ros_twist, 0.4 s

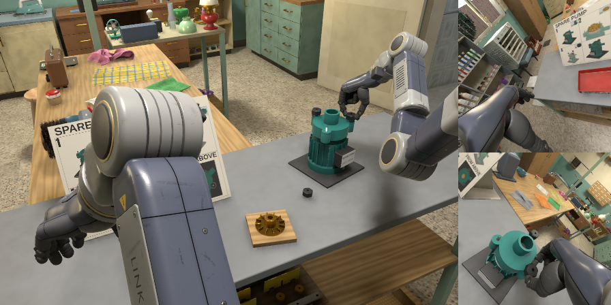R 382 -579 182, -1 -1 -100, 97 -23 0, 11, tips 16 29 124, 15 65 125, 7 45 63, -10 42 56, -22 42 51. L 513 240 329, 0 0 -100, -100 -3 0, 96, tips 15 12 123, 21 -106 124, 4 -106 125, -13 -107 122, -28 -104 102. Base. Camera 224 432 667, 42 -73 -53, -88 -47 -4

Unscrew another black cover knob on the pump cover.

right_twist: {linear: {x: -0.001, y: -0.002, z: 0.000}, angular: {x: 0.00, y: 0.01, z: 1.95}}
right_gripper: {position: 0.000}
right_thumb: {thumb_x: -0.001, thumb_y: -0.010, thumb_z: 0.003}
right_index: {index_x: -0.001, index_y: 0.008, index_z: 0.003}
right_middle: {middle_x: 0.000, middle_y: 0.000, middle_z: 0.000}
right_ring: {ring_x: 0.000, ring_y: 0.000, ring_z: 0.000}
right_little: {little_x: 0.000, little_y: 0.000, little_z: 0.000}
left_twist: {linear: {x: 0.000, y: -0.001, z: 0.000}, angular: {x: 0.00, y: 0.00, z: 0.00}}
left_gripper: {position: 0.096}
left_thumb: {thumb_x: 0.000, thumb_y: 0.000, thumb_z: 0.000}
left_index: {index_x: 0.000, index_y: 0.000, index_z: 0.000}
left_middle: {middle_x: 0.000, middle_y: 0.000, middle_z: 0.000}
left_ring: {ring_x: 0.000, ring_y: 0.000, ring_z: 0.000}
left_little: {little_x: 0.000, little_y: 0.000, little_z: 0.000}
cmd_vel: {linear: {x: 0.000, y: 0.000}, angular: {z: 0.000}}
